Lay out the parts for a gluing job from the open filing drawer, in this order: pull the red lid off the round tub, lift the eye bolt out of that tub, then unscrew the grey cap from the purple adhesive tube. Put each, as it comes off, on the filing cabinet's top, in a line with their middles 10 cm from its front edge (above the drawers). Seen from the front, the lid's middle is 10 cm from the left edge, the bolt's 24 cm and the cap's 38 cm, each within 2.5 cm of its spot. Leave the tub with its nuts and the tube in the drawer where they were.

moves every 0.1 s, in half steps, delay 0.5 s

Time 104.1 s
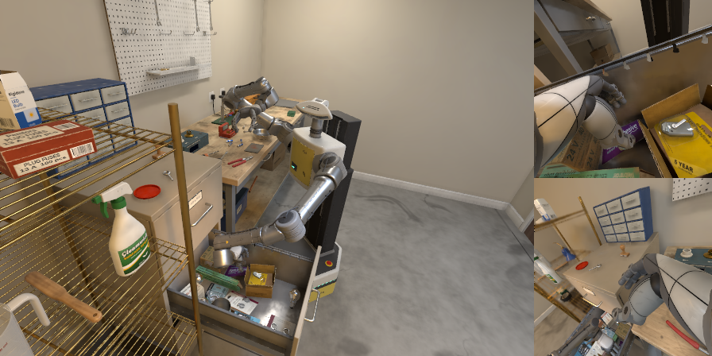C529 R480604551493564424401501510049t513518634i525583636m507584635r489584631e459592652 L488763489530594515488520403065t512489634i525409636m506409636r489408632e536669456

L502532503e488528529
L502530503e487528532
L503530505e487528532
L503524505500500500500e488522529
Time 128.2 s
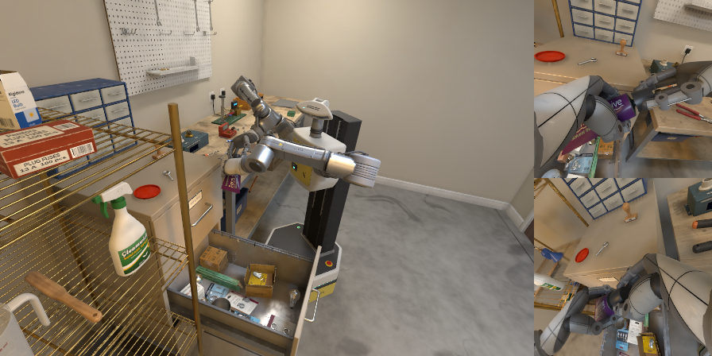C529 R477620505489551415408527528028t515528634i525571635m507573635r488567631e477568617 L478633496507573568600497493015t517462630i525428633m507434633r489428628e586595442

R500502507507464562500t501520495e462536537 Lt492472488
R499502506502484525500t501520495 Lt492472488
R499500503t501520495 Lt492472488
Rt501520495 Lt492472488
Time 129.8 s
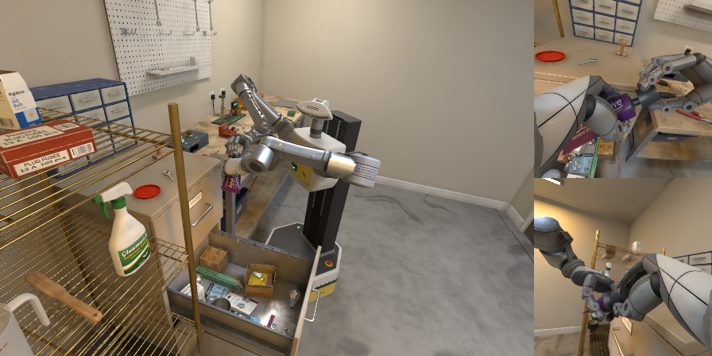C529 R477620507489551415440428465028t515528634i525571636m507573636r488567631e474569629 L478632496507572569600497493015t517462630i525428633m507434633r489428628e586596442

R504496502t500513497 Lt492472488
Rt500513497 Lt492472488
Rt500514497 Lt492472488
Rt500514497 Lt492472488
Rt500514497 Lt492472488
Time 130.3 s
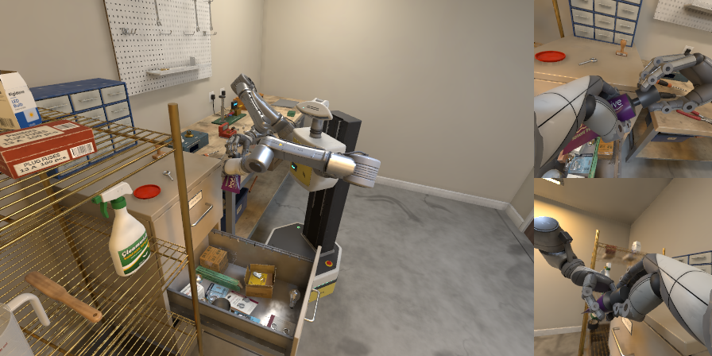C529 R477620507489551415440428465029t515528634i525571636m507573636r488567631e474569629 L478632496507572569600497493015t517462630i525428633m507434633r489428628e586596442

R501496509t500514497 Lt492472488
R502490518t500513497 Lt492472488
R506484527t500513497 Lt492472488
R506480532t500514497 Lt492472488
R506480532t500514497 Lt492472488
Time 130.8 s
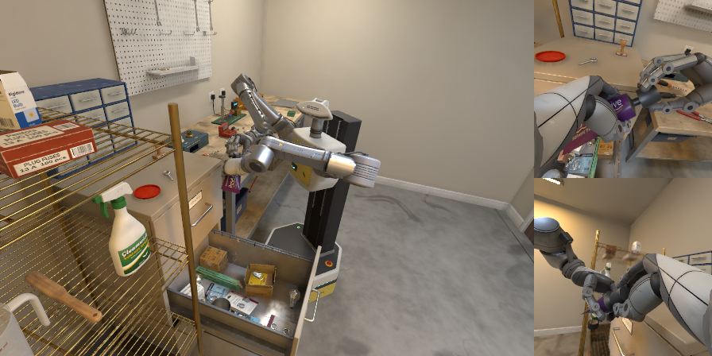C529 R477619507489551415440428465029t515527634i525571636m507573636r488567631e475568629 L478632496507572569600497493015t517462630i525428633m507434633r489428628e586596442

R505482530t500514497 Lt492472488
R505486526t501514497 Lt492472488
Rt501514497 Lt492472487
R502496506t501513496 Lt492472487
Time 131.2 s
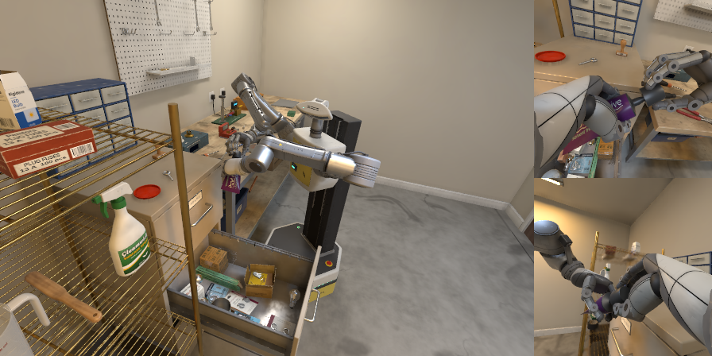C529 R477618508489551415440428465029t515527634i525571636m507573636r488567631e475568632 L478632496507572569600497493015t517462630i525428633m507434633r489428628e586596442

Rt501513496 Lt492472488
Rt501513497 Lt492472488
R498498504502502499500t501513497 L502504499498502501500t492472488
R491496504508506497500t501513497 L505522492498506504500t492472487
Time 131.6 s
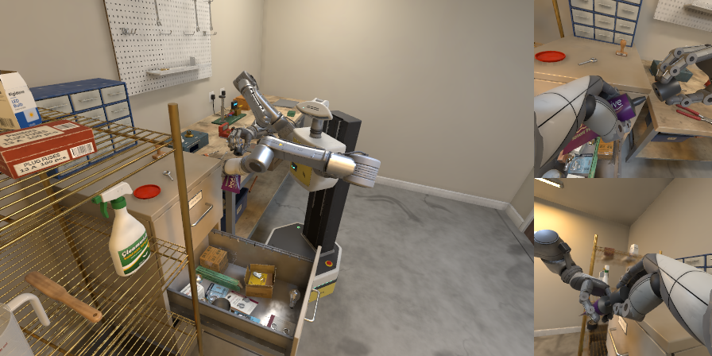C529 R478615515489551415440428465029t515527634i525571636m507573636r488567631e477566639 L478632496507572569600497493015t517462630i525428633m507434633r489428628e586596442

R481494503514512493500t501514497e528472499 L507548478496510505500t492472487e493520490
R472494504521516489500t501515497e543460496 L511574466494516506500t492472488e491532487
R466494506526520485500t501515497i498491497 L515586464494522509500t492472488e483540485
R461492506528522484500t501516496i498490497m500495498 L516586473492528510500t492472488e479544485
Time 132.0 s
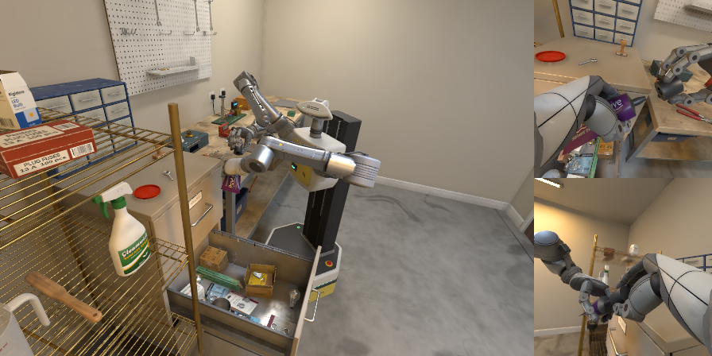C529 R478614515489551415440428464029t515527633i525571636m507573636r488567631e477566640 L478632496507572569600497493014t517462630i525429633m507434633r489428628e586596442

R461490506528522484500t501518495i498489496m499494497 L514580481490530511500t492472488e472544487
R461492506528522484500t501519495 L513574491490534511500t492472488e469540489
R461492506528522484500t501519495m500494498 L514572496490534511500t492472488e467544490
R460492505525522484500t501519495 L515572497492534513500t492472488e473554489
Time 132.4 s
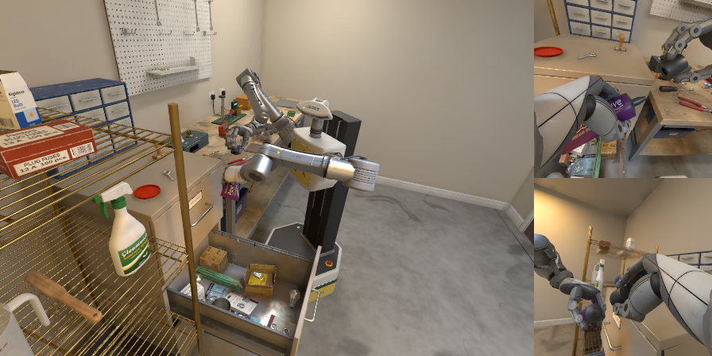C529 R474614516485559421434434463028t515528634i525571636m507573636r488567631e482561640 L479642491509574567599500486014t517461630i525429633m507434633r489428628e586600440

R460492505525522484500t501517496i499490498m500495499 L515572497490534514500t492472488
R458492506528522484500t501518495i499489497m500494498 L515570497490534514500t492472488
R458494506528520484500t501516496i499490497m500495498 L515570497489536512500t492472488
R458496506528520484500t501518496i498488497m500494498 L517572496490536511500t492472488
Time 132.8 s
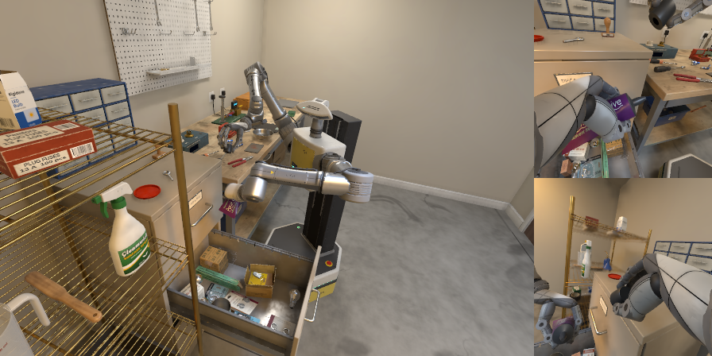C529 R466614517482575437422450462028t515528634i525571635m506573635r488567631e493553637 L482659486517578560594506466014t517461630i525429633m507434633r489428628e582608438

R460498505528522484500t501519495m500493498 L515570497492534513500t492472488e467536500
R460496505528522484500t501516496i498490497m500494498 L518572498492534513500t492472488
R460496505526520485500t500512497i499491498m500495499 L517570496490534514500t492472488
R460496505525520484500t500513497 L518570498490536514500t492472488
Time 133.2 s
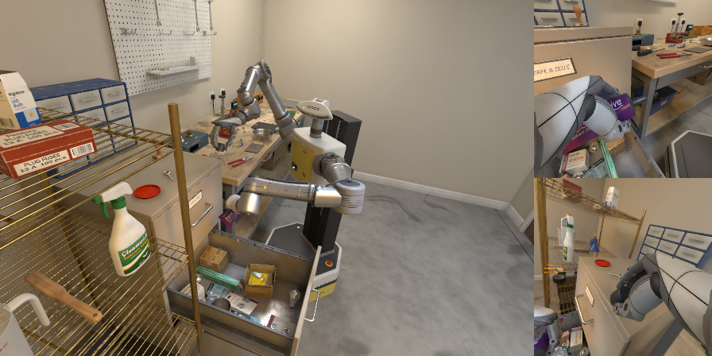C529 R459613517483586452413464467028t515528634i525571636m506573635r488567631e497550632 L485673485523583551584511446014t517461630i525429633m507434633r489428628e577618436

R457498504525520486500t500513497 L514570500490534511500t492472488
R453504502525520486500t500513497m500495498 L510574501490530511500t492472488e466540506
R447516499520516490500t500513497 L504578507492526510500t492472488e465540509
R436536494512510492500t500514496i498491497 L499584510494522509500t492472488e463546510
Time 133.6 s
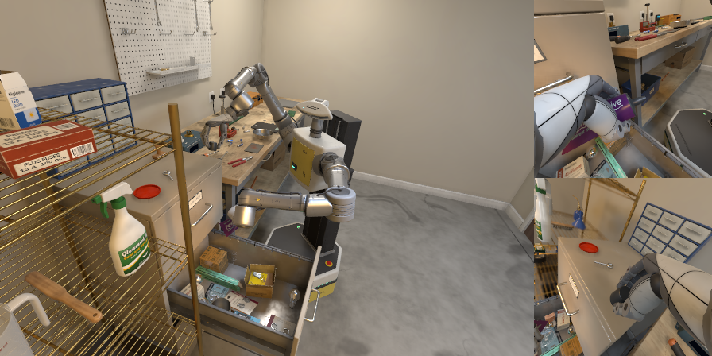C529 R450613519487595473405480475028t515528634i525571636m506573635r488567631e493554624 L488689484527588540567513427014t517461630i525429633m507434633r489428628e572626435

R435548492t500513496 L495586515494518506500t492472488e463552512
R445548493t500514496 L492588517494516506500t492472488e462554515
R466538496499500503500t501516496i499490497 L492586517495516508500t492472488e462552518
R488528500t500515497i499491498 L495586518495516508500t492472488e461554521
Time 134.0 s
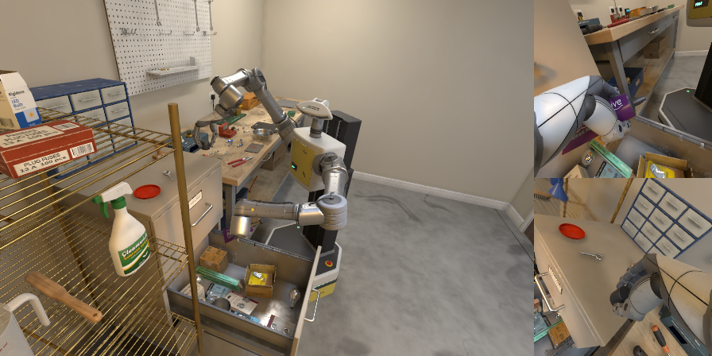C529 R441613520496600492401495486028t515528634i525571636m506573636r488567631e489559612 L491704482528592528546513412014t517461630i525429633m507434633r489428628e566634436

R499524503t500513497i499492498 L495586518495516508500t492472488r500503500e460556523
R502520503t500513497 L494586516494514506500t492472488e466558525
R501518504t500513497 L494582513494512506500t492472488e469556525
R502514503t500513497 L497574509497508507500t492472488i498521494e476550523
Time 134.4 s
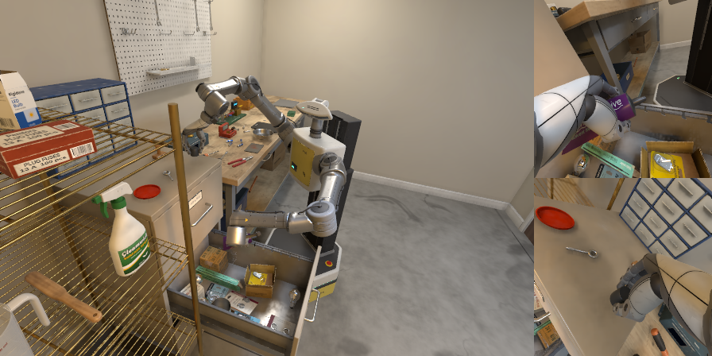C529 R428622518501600500400501492029t515527634i525571635m506573635r488567631e483567604 L490725484526594520530511405014t517461630i525429633m507434633r489428628e559644438

R502508503t500507499i499495499m500498500 L500564507499504506500t492472488e480544520
Rt500501500i500499500m500499500 L502554503t492472488
R502500503t500499500i500501500m500501500r500501500 L504544502t492472488
L504536502497498502500t492472488
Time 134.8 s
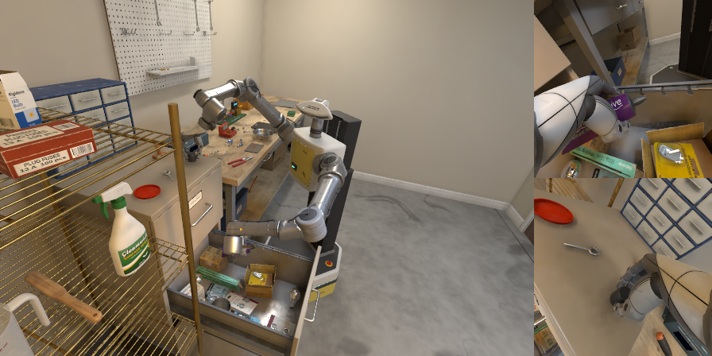C529 R426627517500600500400500492029t515528634i525571636m506573635r488567631e481569603 L489741487525596515520510403014t517461630i525429633m507434633r489428629e552655442

R502494503t500499500i500501500m500501500r500502500 L504530502t492472488m500500501
R502480503i500501500m500501500r500502500 L505526504496498501500t492472488
R502460503t499496500i500505500m500505500r500505500 L504524502497498499500t492472488
R504438507t499493500i500509500m500508500r500511500e513490494 L505524504497498499500t492472488m499501499
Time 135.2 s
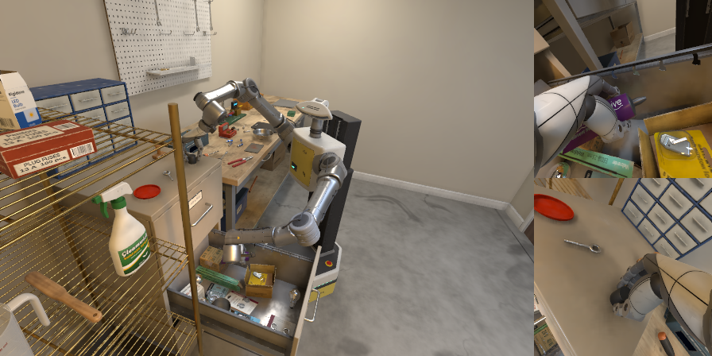C529 R426630517500600500400500492030t515527634i525572636m506573636r488567631e481569603 L488758488523597513515510402014t517462630i526429633m507434633r489428629e548664446

R513426516t498490500i500511500m500510500r500514500 L506524501497498499500t492472488
R523418528500500500500t499491500i500510500m500509500r500515500 L506522501498498497500t492472488
R532416541t499495500 L506522501t492472488
R539414553 L504524502499500498500t492472488e485518517
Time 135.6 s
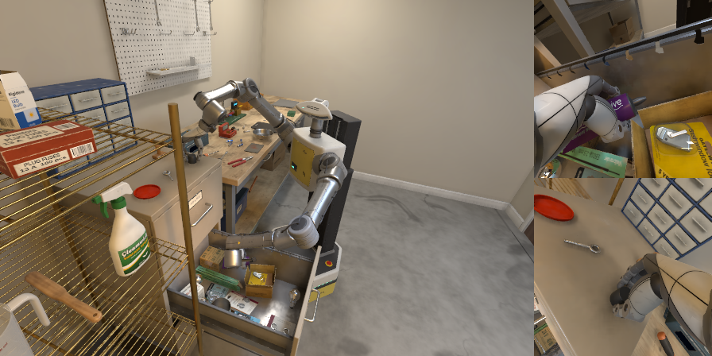C529 R426629517500600500400500492033t514525634i525573636m506575636r488569631e481569603 L489766488522597511516508402015t517462630i526429633m508433634r489428629e548669448

R541422552 L504524502497504499500t492472488
R535438542 L501522502496510501500t492472488
R523460528 L502524503496514501500t492472488
L501526502497520502500t492472488
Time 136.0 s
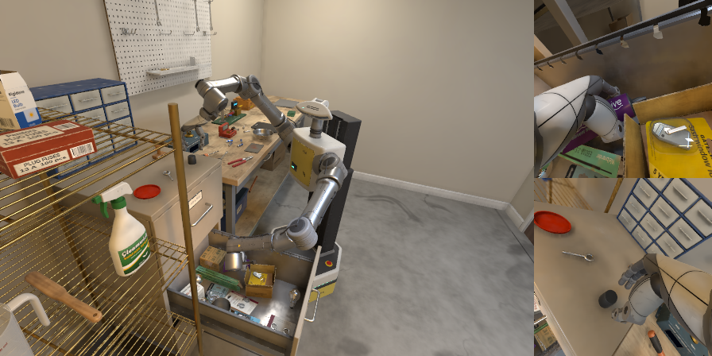C529 R428615520500600500400500492053t513516634i525585636m506585636r488583631e485564605 L490771488524597511517506402014t517462630i526429633m507434633r489428629e547672450

R503494505 L501524504498526504500t492472488
L502522506499530503500t492472488
R502498503 L501518509501530502500t492472488
L502514511501526502500t492472488i497521493
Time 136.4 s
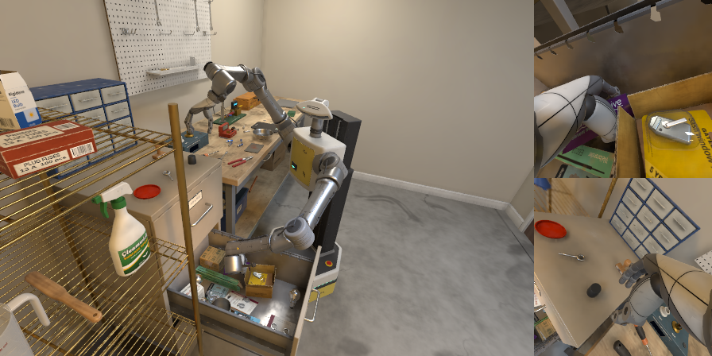C529 R435600529499600500400499492058t513514634i525588636m506588636r488588631e490557615 L490777488525596509515505401014t517462630i526429633m507434633r489428629e545676453

L502510511501520502500t493473489i498520494m499504498r501502500
Lt492473489i498519494r500500502
L504498509t492473489
Lt493473489r499501501
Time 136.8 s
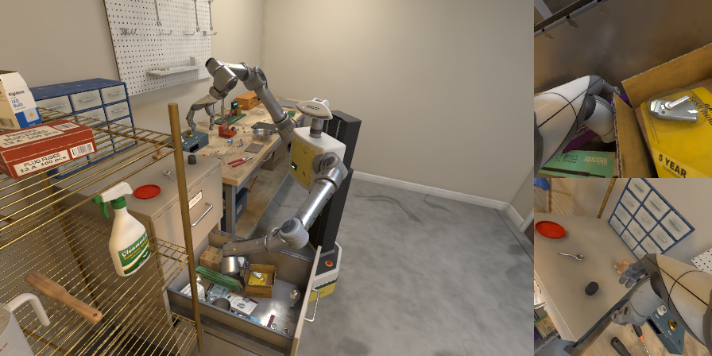C529 R436598530500600500400500492058t513514634i525588636m506588636r488588631e491556616 L490783489525597503498504400014t517462630i526429633m507434633r489428629e540680458

Lt493473488r499502500
L502498506t495484495i499510498r500501500
L501500504t499498500i500501500r501500500
Lt500500499i501500500m500499500r501499500
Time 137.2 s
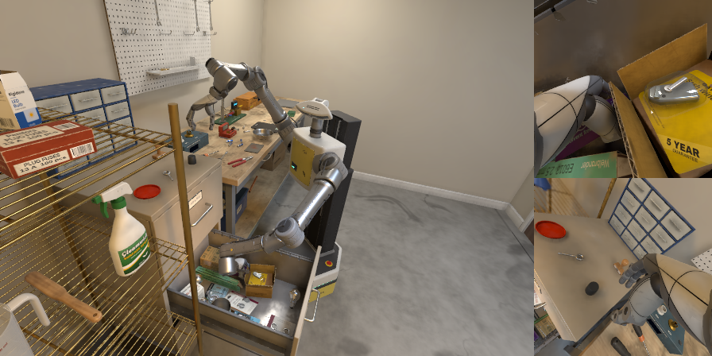C529 R436598530500600500400500492058t513514634i525588636m506588636r488588631e491556616 L490785489525597502486506401012t517462630i525429633m506437631r490432629e537683462

L501498502t500500499i501500500r500498500
L500498500t501497499i500502500m500500501r500498501
L501498497t500497500i500501500m500499500
Lt500501500i500497500m500496500r500494501
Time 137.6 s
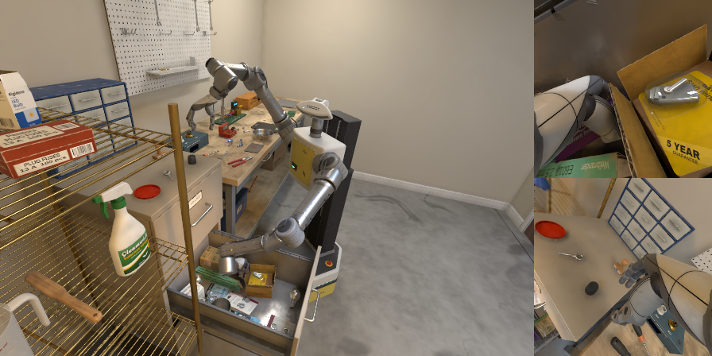C529 R436598530500600500400500492058t513514634i525588636m506588636r488588631e491556616 L491785489524597502486506401013t517463631i525429633m506438631r489433629e538683462

Lt499508501i500491500m500488501r500489502
Lt497517502i499484501m500482503r499482502
L501498502t497520502i499483501m501484503r499478502
Lt497519502i499491501m501488502r498480501
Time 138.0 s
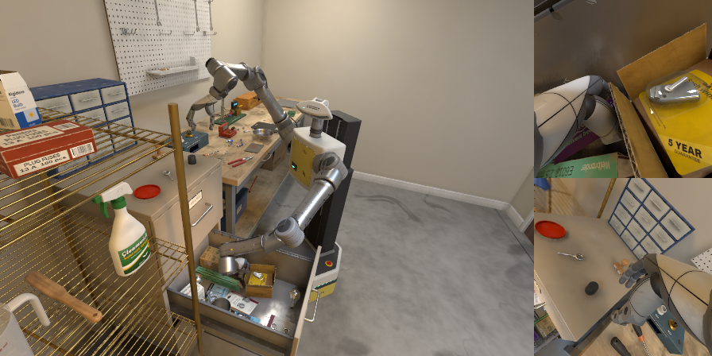C529 R436598530500600500400500492058t513514634i525588636m506588636r488588631e491556616 L491785489524597502485506401017t516465631i525428634m506437631r490433629e537683463

Lt497516501i500500501m501490501r499487500
Lt498515501i500505500m501491501r500500501
Lm501491501r501507501
Lt498512501m501490501
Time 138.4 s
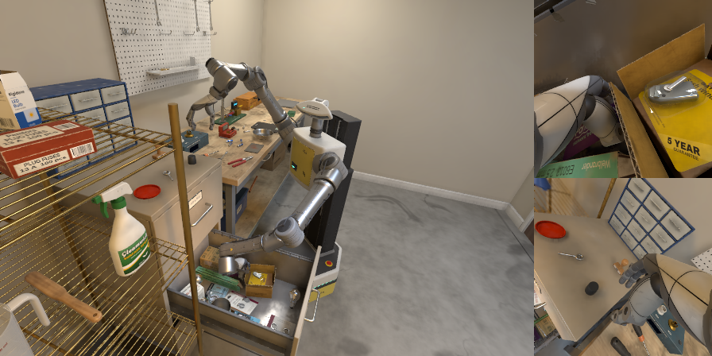C529 R436598530500600500400500492058t513514634i525588636m506588636r488588631e491556616 L490785489524597501484505401040t515475632i525415635m506423633r489420630e537683463

Lm501490500
L503504505502502499500
Lt499507499m500494499
Lt500497499i500503500m500499499
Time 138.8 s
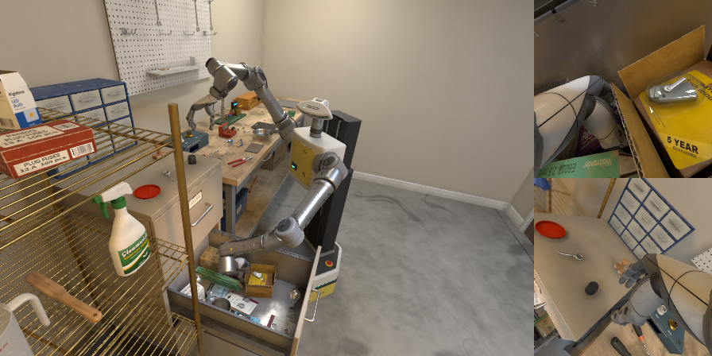C529 R436598530500600500400500492058t513514634i525588636m506588636r488588631e491556616 L490785488524597501485504401055t513485634i524412635m506417635r488406631e537683462

Lt500491499i500505500m500501499
Lt500491500
L503500505t500491500
L503492505t500494500i500499500e494494502
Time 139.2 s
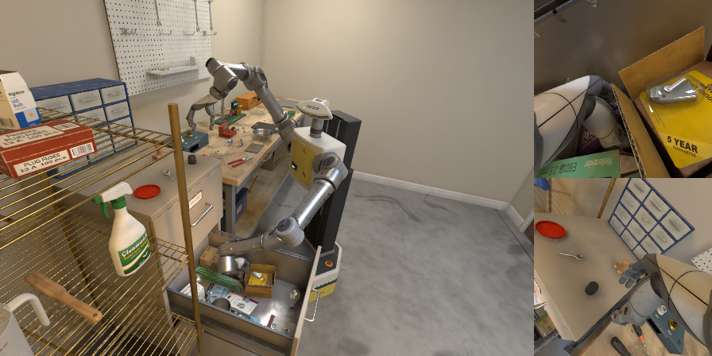C529 R437598530500600500400500492058t513514634i525588636m506588636r488588631e491556616 L490784488524597500485504401058t512488634i524413635m507414636r489412632e537683462

L502478503t500497500m500498500
L498462501t500503500i500498500r500503500
L497446499t499506500i500496500m500496500r500501500
L497444499t499505500m500496500
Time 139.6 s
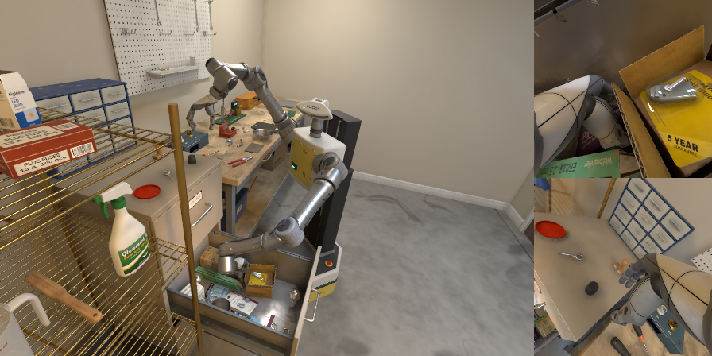C529 R436598530500600500400500492058t513514634i525588636m506588636r488588631e491556616 L490785488524597501484505401051t513484634i524418635m507416635r489412632e537683463

L500466500t500503500
hold
Lt500499500
L501494502
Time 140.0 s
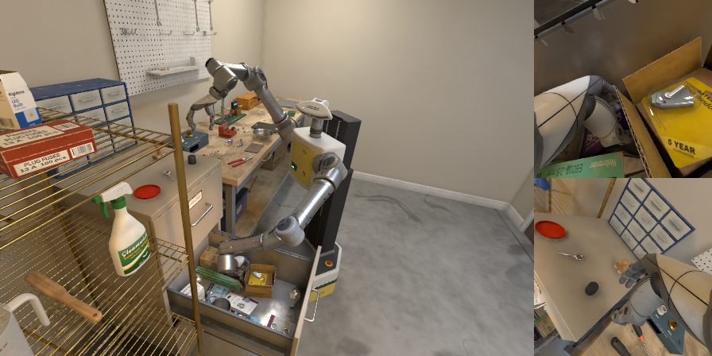C529 R436598530500600500400500492058t513514634i525588636m506588636r488588631e491556616 L490780488525597501484505401050t513482634i524416635m506416635r489414632e537680461

L502476499
L502454499
L501424497m500500501
L499404496m500501500e511438469
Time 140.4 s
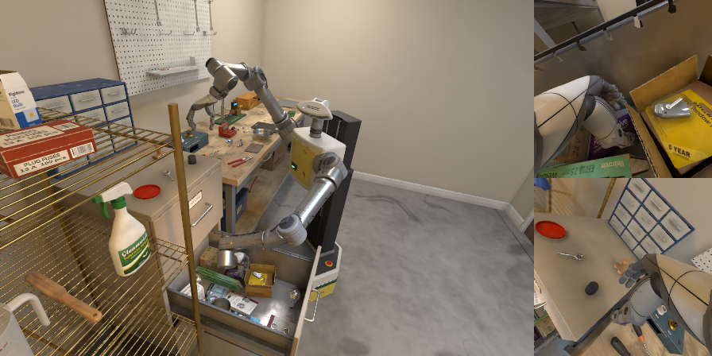C529 R436598530500600500400500492058t513514634i525588636m506588636r488588631e491556616 L490774488525597501484505401057t513486634i524413635m506413635r489413632e538675457

L500392493e513430468
L501390494e513434472
L501390494e515438476
L501392494e511440481
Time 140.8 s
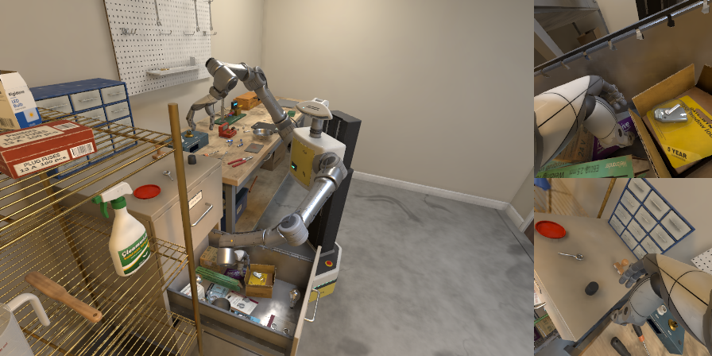C529 R436598530500600500400500492058t513514634i525588636m506588636r488588631e491556616 L490768488525597501484505401056t513485634i524413635m506412635r489413632e539673455

L501394494e515440483
L501392494e515442486
L501390494e514446488
L499398496e509450492
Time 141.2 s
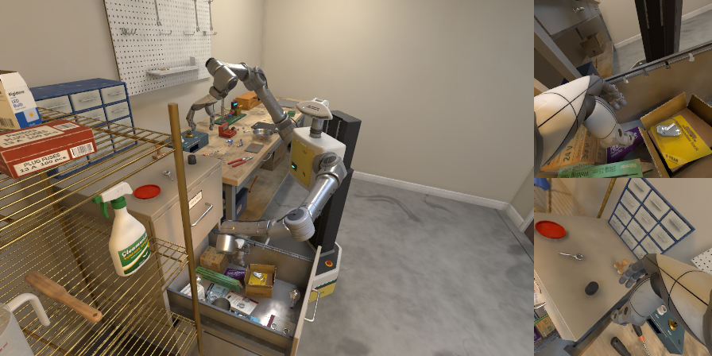C529 R436598530500600500400500492058t513514634i525588636m506588636r488588631e491556616 L490750486524597501484505401056t513485634i524413635m506413635r489413632e543659448

L499418496e505462497
L501444497e502478499
L500470500e497486502
Le495498503
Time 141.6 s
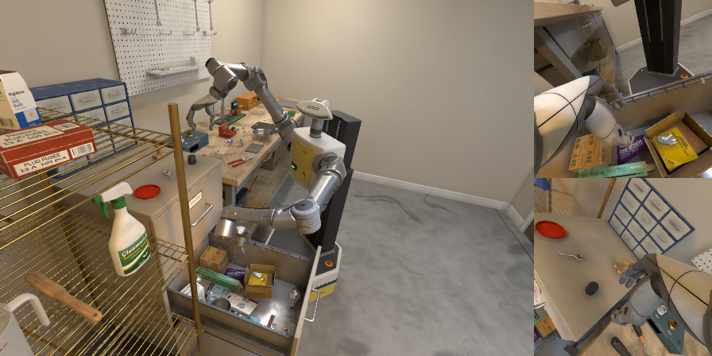C529 R436598530500600500400500492058t513514634i525588636m506588636r488588631e491556616 L490725484524597501484505401056t513485634i524413635m506413635r489413632e547646443

hold
hold
hold
hold
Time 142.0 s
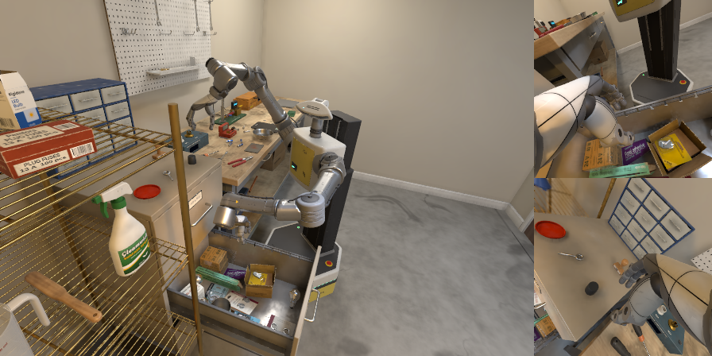C529 R436598530500600500400500492058t513514634i525588636m506588636r488588631e491556616 L490710483524597501484505401056t513485634i524413635m506413635r489413632e550637442

R502498503 L501500502
L500500500
hold
hold
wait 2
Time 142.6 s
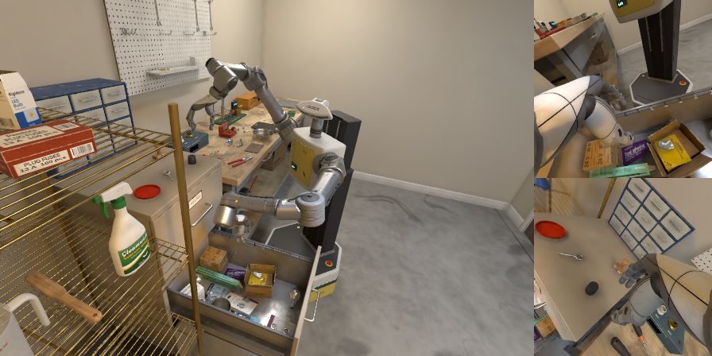C529 R436598530500600500400500492058t513514634i525588636m506588636r488588631e491556616 L490710483525597501484505401056t513485634i524413635m506413635r489413632e550636442

hold
hold
hold
hold
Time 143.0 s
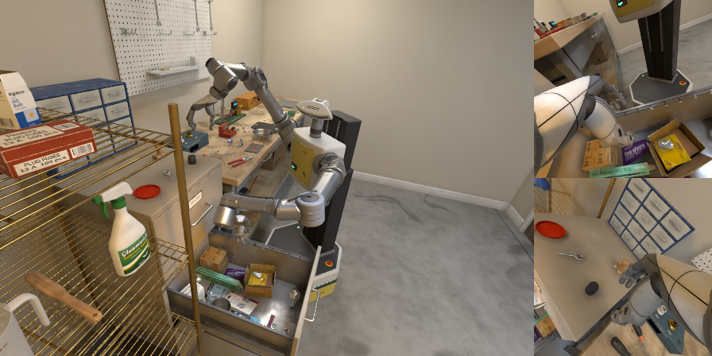C529 R436598530500600500400500492058t513514634i525588636m506588636r488588631e491556616 L489710483525597501484505401056t513485634i524413635m506413635r489413632e550636442

hold
hold
hold
hold
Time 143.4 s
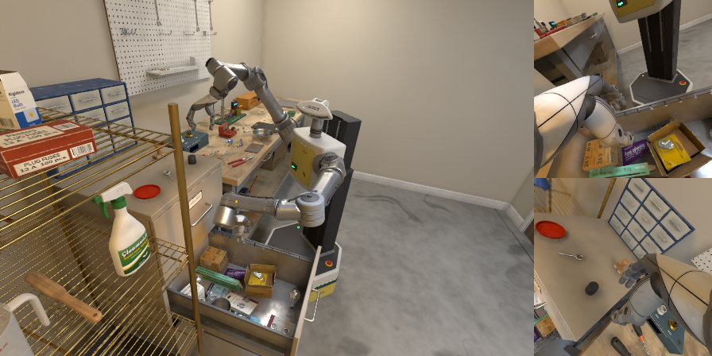C529 R437598530500600500400500492058t513514634i525588636m506588636r488588631e491556616 L489710483525597501484505401056t513485634i524413635m506413635r489413632e550636442

hold
hold
hold
hold
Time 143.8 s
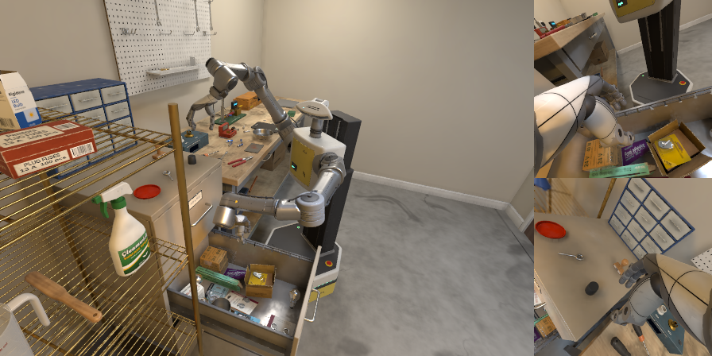C529 R437598530500600500400500492058t513514634i525588636m506588636r488588631e491556616 L489710483525597501484505401056t513485634i524413635m506413635r489413632e550636442

done
